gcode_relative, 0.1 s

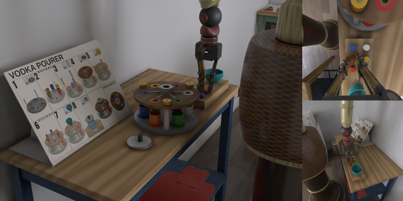R 360 -184 885, 0 1 -100, 99 -11 0, 19. Camera 37 1176 1448, 35 -84 -41, -93 -38 -1

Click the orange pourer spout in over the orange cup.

G91 G1 X0.2 Y-0.1 Z4.9 A0.0 B0.0 C0.0 S9.6
